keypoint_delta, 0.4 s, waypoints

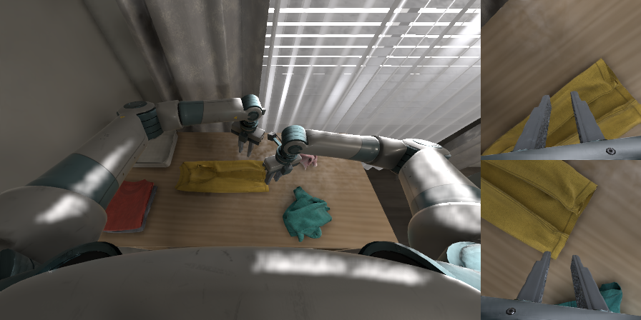R 135 632 301, -10 99 -3, 92 10 38, 34. L 22 624 445, -5 100 1, 86 5 -51, 34. Base. Head 0 57. Camera 1471, 0 84 54, 100 0 0

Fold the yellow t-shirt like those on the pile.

R490526488488498519504501492 L580533485492501522477495472 B500500500
